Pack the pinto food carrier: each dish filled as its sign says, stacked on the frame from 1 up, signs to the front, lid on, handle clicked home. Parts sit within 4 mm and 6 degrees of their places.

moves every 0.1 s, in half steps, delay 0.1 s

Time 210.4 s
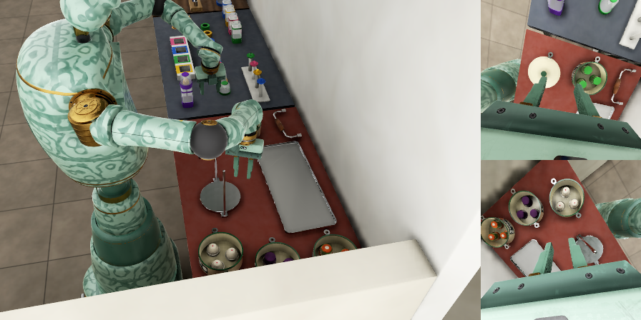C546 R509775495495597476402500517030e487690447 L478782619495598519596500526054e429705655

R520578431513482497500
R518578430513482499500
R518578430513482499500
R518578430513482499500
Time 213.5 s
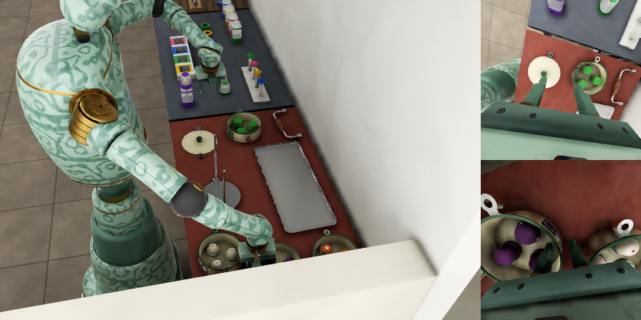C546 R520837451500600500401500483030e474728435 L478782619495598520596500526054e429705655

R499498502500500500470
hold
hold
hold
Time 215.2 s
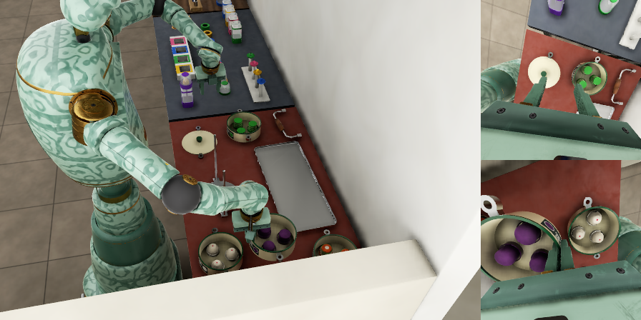C546 R515807461500600500401500483003e472707422 L478782619495598520596500526054e429705655

R472438544
R472438544
R470438544
R470438544
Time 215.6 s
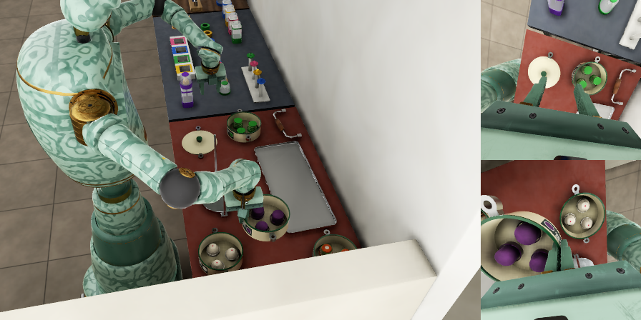C546 R509793470500600500402500483003e472700421 L478782619495598520596500526054e429705655

R472438544502498499500
R471438546
R469440548500498500500
R468446552
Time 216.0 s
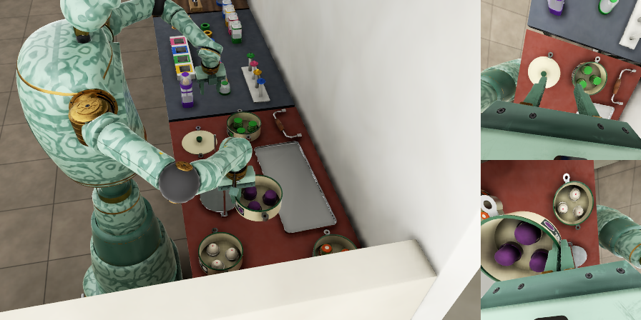C546 R503781480500600500402500482003e472695420 L478782619495598520596500526054e429705655

R465452555
R463460556501498498500
R460466560
R461474564
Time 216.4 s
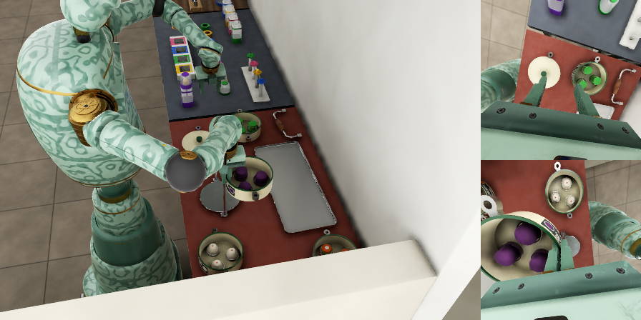C546 R495771492500600500402500481003e475691425 L478782619495598520596500526054e429705655

R458482566
R458492566501498498500e530492551
R456498565
R456502567
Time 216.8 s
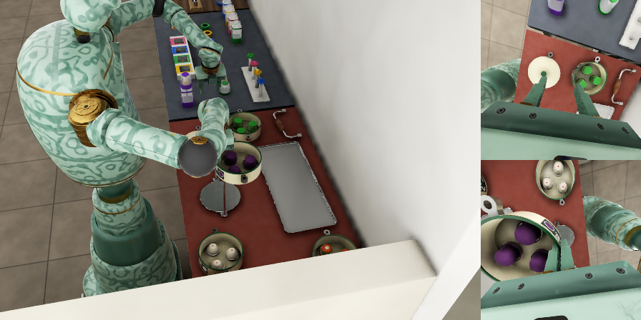C546 R486769506500600500402500480003e482689435 L478782619495598520596500526054e429705655

R456504567
R458506566
R461506562
R465504553502498499500
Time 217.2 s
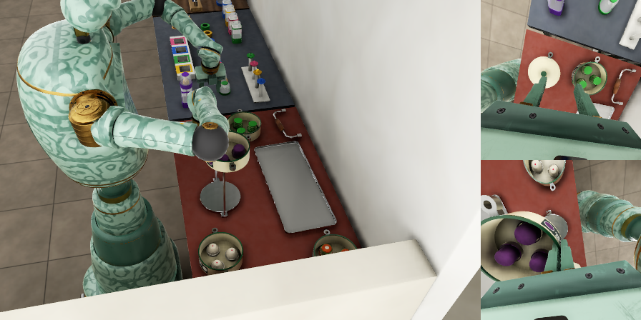C546 R477770520500600500402500480003e488691450 L478782619495598520596500526054e429705655

R470502542
R480500528
R489500518501500498500
hold
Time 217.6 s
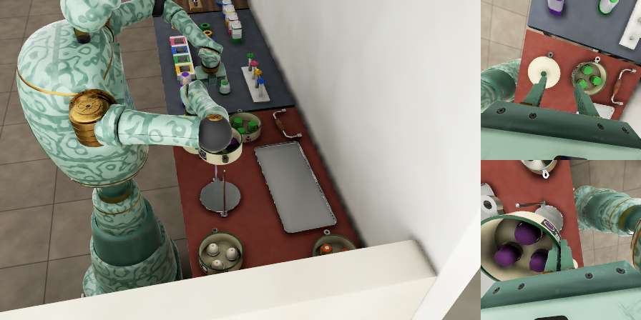C546 R472771528500600500402500479003e490694460 L478782620495598520596500526054e429705655

R498498501
hold
hold
hold
R498514501501502498500
